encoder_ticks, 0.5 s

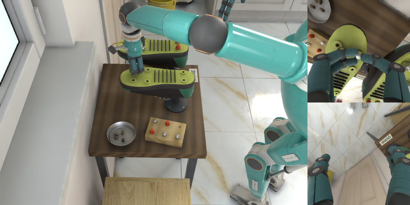R joints 115 44 -65 104 103 -99 -2, 420 -17 260, 0 0 -100, 0 100 0, 126, tips 0 -75 146, 12 74 147, -12 74 147. L joints -50 144 51 68 -53 70 -19, 549 416 164, 0 1 -100, 88 -47 0, 5, tips 0 13 130, 12 -9 131, -12 -10 131. Torso joints 426. Base. Camera -38 994 971, 41 -48 -77, -76 -65 1
3358,2545,1313,3231,3222,917,2022,126,0,-75,146,12,74,147,-12,74,147,1475,3691,2626,2823,1441,2849,1832,5,0,13,130,12,-9,131,-12,-10,131,426,0,0,2048

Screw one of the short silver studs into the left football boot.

3358,2544,1313,3231,3222,917,2022,126,0,-75,146,12,74,147,-12,74,147,1462,3684,2651,2823,1424,2855,1550,0,0,4,124,12,-2,126,-12,-1,126,426,0,0,2048
